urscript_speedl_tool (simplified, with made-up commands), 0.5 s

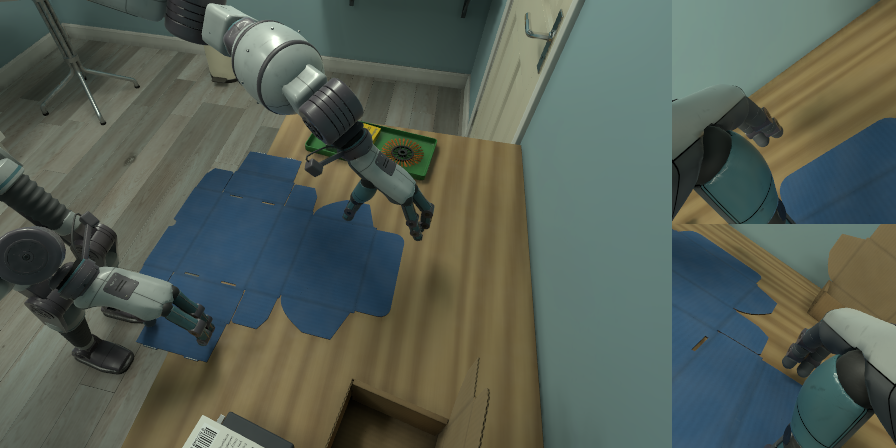R -284 694 324, 18 98 -4, 95 -18 -25, 101, tips 21 -3 153, 30 118 155, 6 119 154. L 98 642 519, 0 100 0, -96 0 29, 119, tips 22 14 152, 30 -130 154, 6 -130 154. Base. Camera 1529, 0 78 63, 100 0 0

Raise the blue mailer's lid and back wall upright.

right: speedl(in_tool([0.000, -0.006, 0.033, 0.00, 0.00, 0.00]), a=5)
right: rq_move(40)
right: set_thumb([0.000, 0.000, 0.000])
right: set_index([0.000, 0.000, 0.000])
right: set_middle([0.000, 0.000, 0.000])
left: speedl(in_tool([0.032, -0.035, -0.003, -0.13, -0.02, -0.06]), a=5)
left: rq_move(0)
left: set_thumb([0.000, 0.000, 0.000])
left: set_index([0.000, 0.000, 0.000])
left: set_middle([0.000, 0.000, 0.000])
set_base([0.000, 0.000, 0.000])
